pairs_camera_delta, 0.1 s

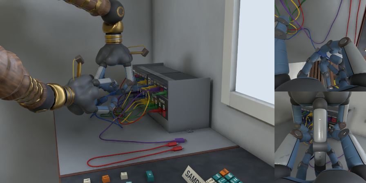R -99 7 999, 58 -3 81, 52 79 -34, 34, tips 0 -26 179, 29 0 179, 0 28 179, -29 0 179. L -76 9 1032, 2 97 23, 81 11 -57, 11, tips 0 14 162, 116 0 177, 0 -16 162, -115 0 177. Base. Camera 1209, -3 -97 -23

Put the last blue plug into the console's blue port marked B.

R: position x=+2 y=+2 z=+4 rotation rx=-0.2 ry=+0.0 rz=+0.0 grip=-9 thumb thumb_x=+0 thumb_y=+5 thumb_z=+0 index index_x=-5 index_y=+0 index_z=+0 middle middle_x=+0 middle_y=-5 middle_z=+0 ring ring_x=+5 ring_y=+0 ring_z=+0 | L: position x=+0 y=+0 z=+0 grip=-11 thumb thumb_x=+0 thumb_y=-6 thumb_z=-4 index index_x=+0 index_y=+0 index_z=+0 middle middle_x=+0 middle_y=+10 middle_z=-6 ring ring_x=+0 ring_y=+0 ring_z=+0 | base forward=+0 left=+0 turn_left=+0.0
